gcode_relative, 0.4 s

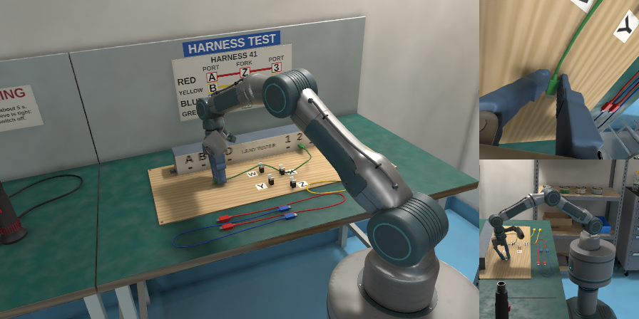R 621 240 23, -27 3 -96, -96 -10 27, 17. Base. Camera -435 517 679, 84 -28 -47, -35 -94 -7

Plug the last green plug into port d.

G91 G1 X-3.3 Y0.6 Z-4.5 A-1.8 B-0.2 C1.8 S12.2
